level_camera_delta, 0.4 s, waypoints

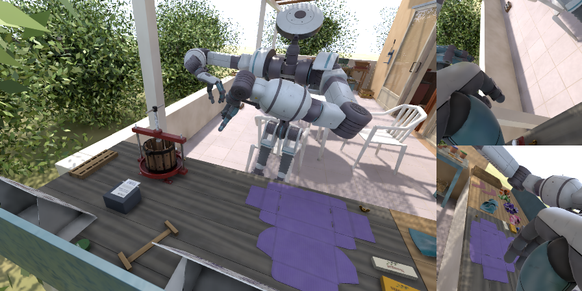R 5 344 1147, 23 95 -20, 70 -30 -64, 48, tips 21 24 153, 30 92 154, 6 93 155. L 36 378 898, -45 89 6, -12 0 -99, 85, tips 21 14 152, 22 -130 152, 8 -54 93. Base. Camera 743, 2 49 87, 100 -4 0

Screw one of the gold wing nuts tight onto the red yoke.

R504498501500500500501t500500500m500500500 L504497501500500500500t500500500i500500500m500500500 B499500500
